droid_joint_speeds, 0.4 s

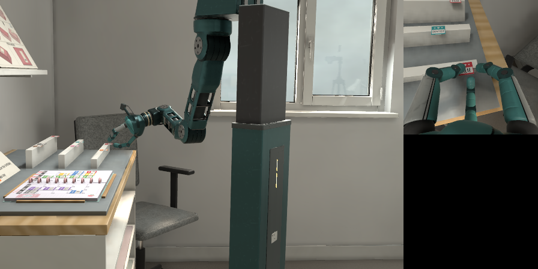R joints 31 19 88 77 -94 58, 593 -69 923, 75 31 -59, 12 -93 -34, 25, tips 0 -21 152, 18 10 153, -18 10 153. Torso joints 666. Base. Camera -799 1478 1205, 52 -84 -12, -85 -53 2

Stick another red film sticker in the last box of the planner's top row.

[0.01, 0.04, -0.23, 0.12, 0.04, -0.24, 0.83, 0.000, 0.000, 0.000, 0.000, 0.000, 0.000, 0.000, 0.000, 0.000, 0.000, 0.000, 0.000, 0.000]
